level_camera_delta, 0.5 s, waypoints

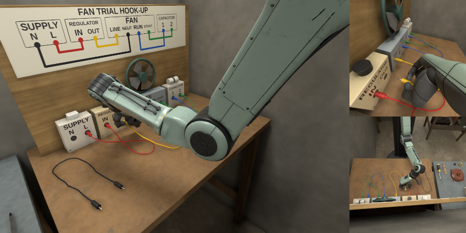R -215 402 670, -37 90 24, 76 14 64, 0, tips 22 41 128, 25 66 130, 8 54 76, -13 52 68. Base. Camera 465, -2 48 88, 100 4 0

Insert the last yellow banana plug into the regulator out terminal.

R486504517500506500500t503505499i500495498m500500500r500500499 B500500500
